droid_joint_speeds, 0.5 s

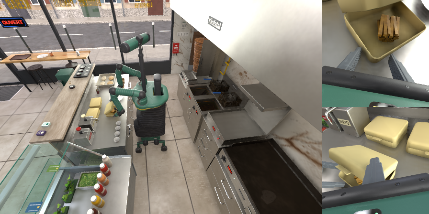R joints -2 52 -6 125 -50 -57 -173, 535 -68 155, 59 58 -56, 70 -72 -1, 0. L joints -1 69 -5 125 141 58 -7, 462 94 28, 52 -48 -71, -67 -74 1, 69. Torso joints 824. Base. Camera -66 1440 1435, -6 -72 -69, -100 8 0

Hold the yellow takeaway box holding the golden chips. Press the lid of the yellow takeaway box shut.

[-0.69, 0.13, -0.28, 0.26, 0.68, -0.15, 0.08, 1.00, 0.00, 0.00, 0.00, -0.01, 0.00, -0.01, 0.00, 0.37, 0.000, 0.000, 0.000, 0.000]
